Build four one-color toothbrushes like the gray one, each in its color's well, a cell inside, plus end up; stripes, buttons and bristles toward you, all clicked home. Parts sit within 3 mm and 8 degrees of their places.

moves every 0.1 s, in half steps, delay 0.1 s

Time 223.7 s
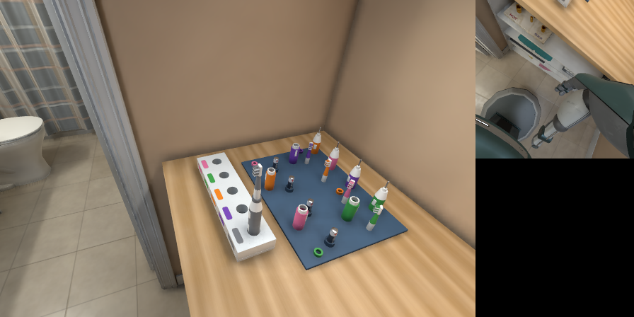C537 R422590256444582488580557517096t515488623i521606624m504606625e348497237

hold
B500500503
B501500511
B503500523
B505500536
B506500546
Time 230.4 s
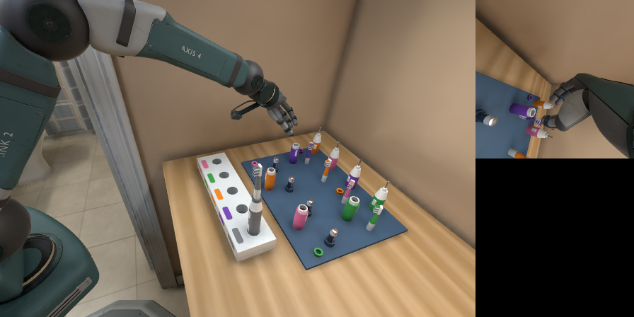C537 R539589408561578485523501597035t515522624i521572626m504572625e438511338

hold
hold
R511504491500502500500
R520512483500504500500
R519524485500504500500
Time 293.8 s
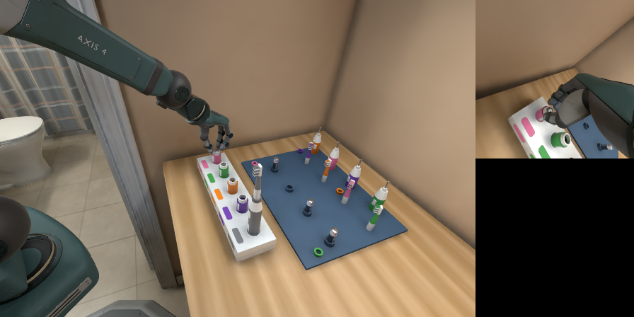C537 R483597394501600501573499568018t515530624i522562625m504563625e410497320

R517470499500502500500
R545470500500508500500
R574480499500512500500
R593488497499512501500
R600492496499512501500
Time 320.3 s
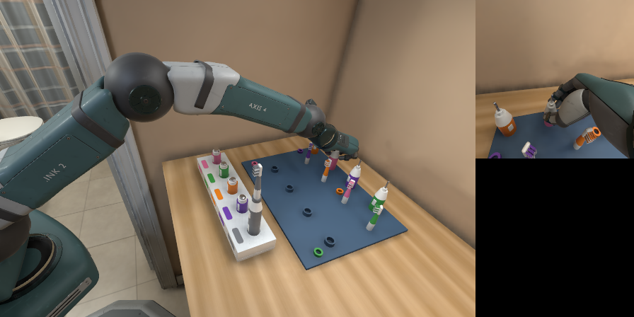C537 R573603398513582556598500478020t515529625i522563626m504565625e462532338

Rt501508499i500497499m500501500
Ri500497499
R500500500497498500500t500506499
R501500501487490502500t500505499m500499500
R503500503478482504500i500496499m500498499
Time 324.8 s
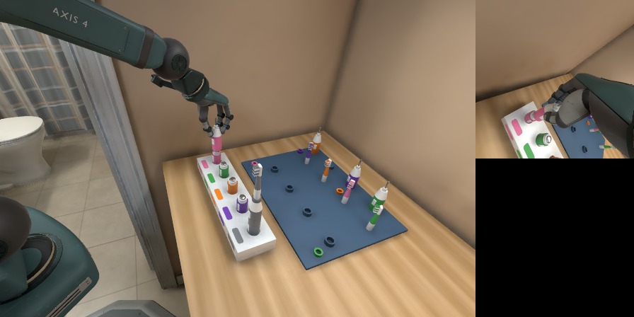C537 R483583393502600498570500572018t515530624i521563625m504564625e406496315

R497500503503500500500
R493500505504500498500
R495502503
R499506501
R500512500
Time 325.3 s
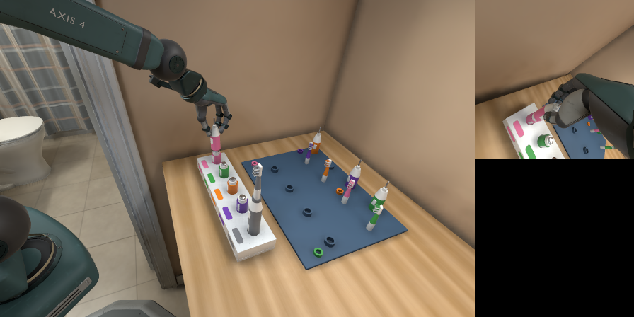C537 R482583394503600500570498572018t515530624i521563625m504564625e405496315

R500514500
R500514500
R501512499
R501510499
R501508499
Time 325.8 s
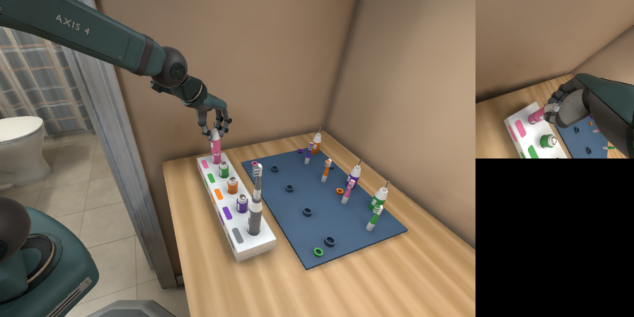C537 R482586394503600500570498572018t515530624i521563625m504564625e406496316

R500506500
R500502500501500499500
hold
hold
R501506499t502507499i499494498m500498499
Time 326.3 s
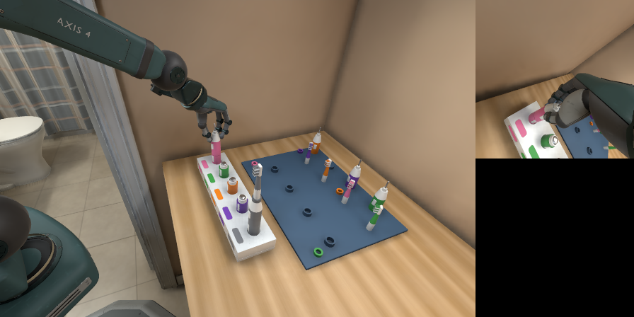C537 R482587394504600500570497572018t515531624i521563625m504564625e406496316

R501510499t503516496i499489496m500495498
R500512500t504525491i499483494m500491497
R500516500t504528489i499481493m501491497
R500520500m501491496
R499524499
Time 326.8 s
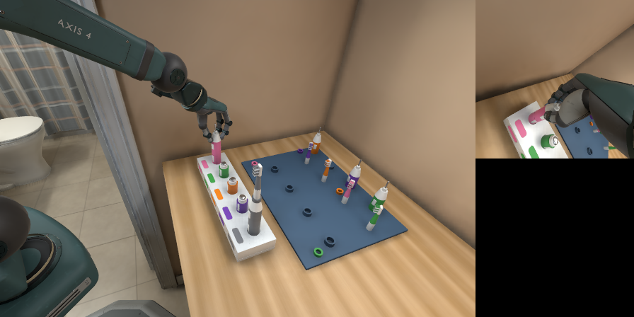C537 R483588394504600501570497572015t515532624i522561625m504563624e407496316

R499526499t503528489m500492497
R499530499
hold
R499530499
hold
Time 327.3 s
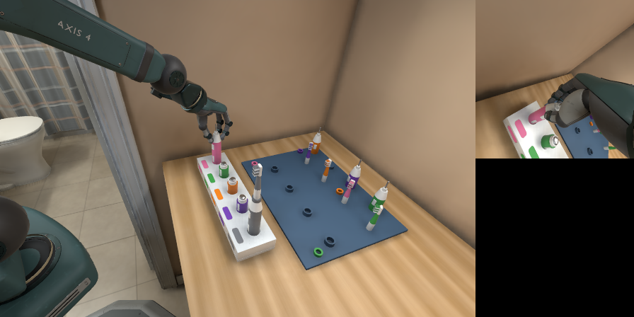C537 R483588394505600501570496571015t514533624i522561625m503564624e407496316

hold
R499522499t503521492i499485495m501494498
R499512499t502516495i499489496m501495499
R500504500t502513496i499491497m501496499
R500498500500502503500t502510497i499492497m501497499
R500496500506514508500t501508497i499493498m500498499
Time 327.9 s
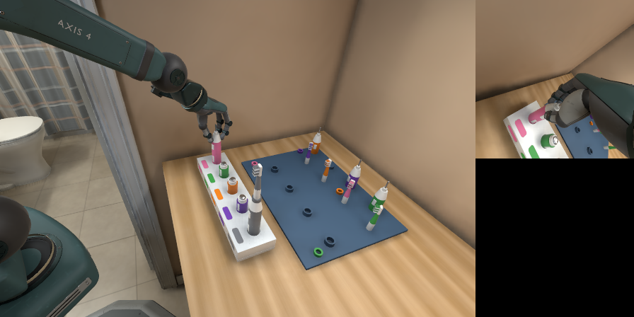C537 R483588394503600501570497571016t515532624i522562625m504564625e406496316

R501496499513524512500t501507498i499494498
R503498497518530513500i499495499m500499500
R504500496518532513500t501506499i499496499
R503500497519530512500
R501500496520530510500
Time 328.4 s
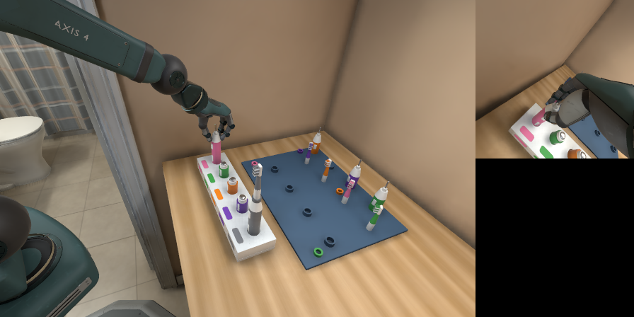C537 R483587394493598516587497550017t515531624i521562625m504564625e406496315

R502498494522530511500i500496499
R502500494520528510500t501505499
R500500497513516506500
hold
R500500500i500497499m500499500
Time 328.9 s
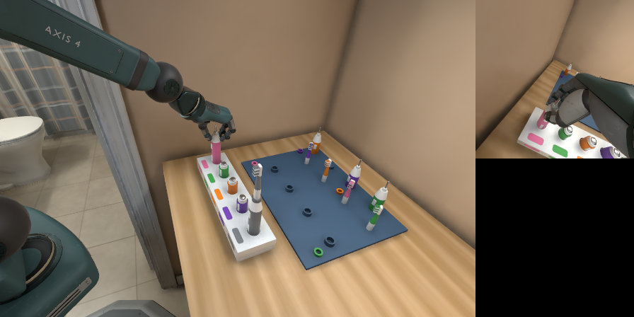C537 R483587394491595531595498532017t515531624i521562625m504564625e404496313

R500500500500500500500
R500500500t501504499i500498499
Rt500501500i500499500
Rt500499500i500501500m500501500
Rt500497500i500503500m500503500
Rt500495500i500505500m500506500
Rt500492500i500509500m500508500
Rm500504500
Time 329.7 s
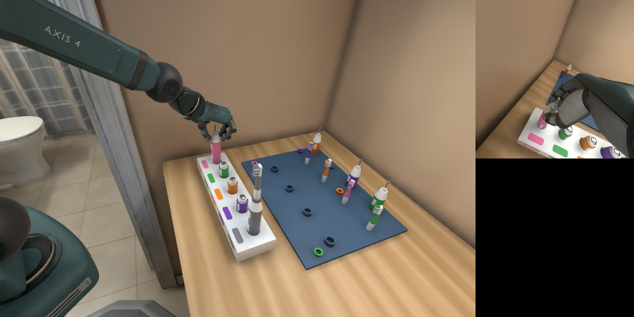C537 R483587394491595531595498532028t514526624i522567625m504570625e404496313

Rt501496500i499504500
Rt501499500
hold
R500496500
R500478500
R503454500t500502500i500499500
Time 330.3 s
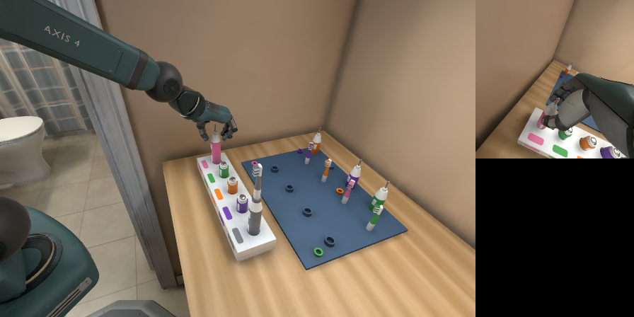C537 R483585394491595531595498532034t515522624i521571625m504571625e403495313

R512426495499502499500t500501500
R529410488499504499500
R557424481496508499500
R582452471496512499500
R599488464494514500500
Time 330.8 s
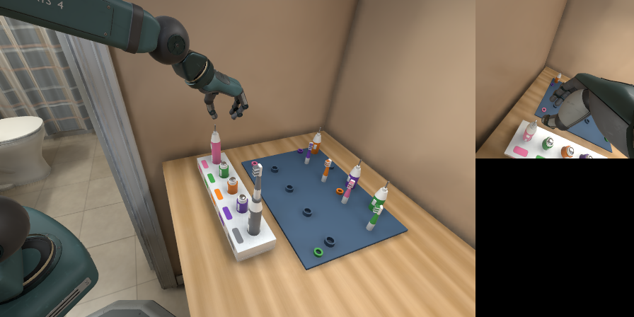C537 R492568391493595530596498528033t515523624i521570625m504571625e401495311

R604512461493512499500
R607522461494510498500
R607524458494510498500
R608524457493510499500
R608524457493508499500
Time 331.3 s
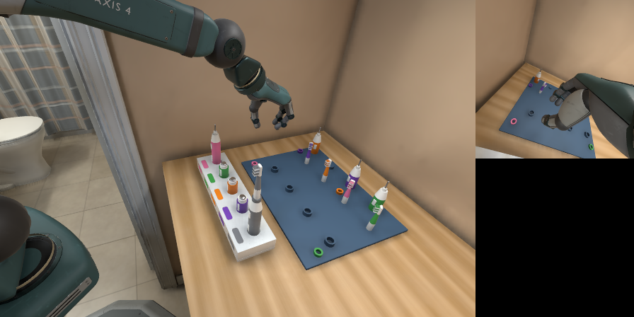C537 R523571380496597524599499517033t515523624i521570625m504571625e421499320

R607526458493506499500
R607526458494506498500
R607524458494506498500
R607524458494504498500
R605526460493504499500
